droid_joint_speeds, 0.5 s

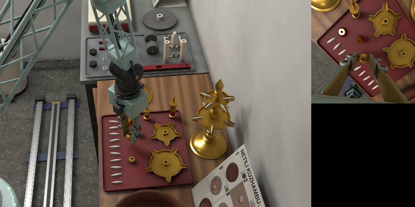R joints 54 43 127 0 10 -5, 384 -487 83, 0 0 -100, -74 -67 0, 38. Torso joints 220. Camera -563 -461 1283, 67 -9 -74, -11 -99 2

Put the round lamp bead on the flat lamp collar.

[-0.26, -0.10, -0.24, 0.01, 0.34, 0.26, 0.82, 0.000]
